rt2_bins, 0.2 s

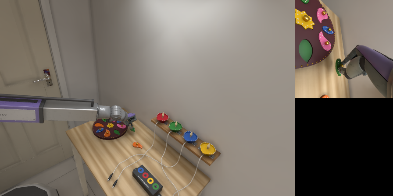R 813 -270 66, 28 -33 -90, 77 64 0, 0, tips 15 39 122, 16 61 122, 7 32 73, -8 28 66, -17 31 57. Base. Camera 293 -934 825, 59 61 -53, 75 -66 8

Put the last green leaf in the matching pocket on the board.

0 101 148 128 129 128 146 255 129 128 128 128 128 128 128 128 128 128 128 128 128 128 128 128 128 128
